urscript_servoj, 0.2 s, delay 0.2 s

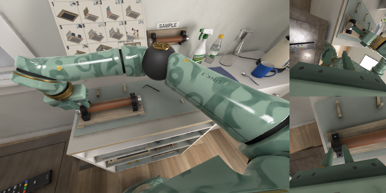R joints 102 -12 -91 72 -138 109 56, 496 131 92, 25 -3 -97, -12 -99 0, 29. L joints 61 80 -35 109 -92 108 -4, 418 326 184, 0 -62 -79, 0 -79 62, 30. Torso joints 264. Base. Head -20 49. Camera 170 -26 445, 61 -22 -76, -34 -94 0
servoj([1.7750, -0.2168, -1.5873, 1.2513, -2.4140, 1.9019, 0.9825]) # right
rq_move(187) # right
servoj([1.0697, 1.3976, -0.6179, 1.8982, -1.5974, 1.8780, -0.0742]) # left
rq_move(185) # left
set_torso([0.264])
set_base([0.000, 0.000, 0.0000])
set_head([-0.3518, 0.8620])

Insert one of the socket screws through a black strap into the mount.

servoj([1.8035, -0.0298, -1.5437, 1.4397, -2.4020, 1.9621, 0.9441]) # right
rq_move(194) # right
servoj([1.0706, 1.3977, -0.6174, 1.8983, -1.5974, 1.8790, -0.0742]) # left
set_base([0.000, 0.000, -0.0001])
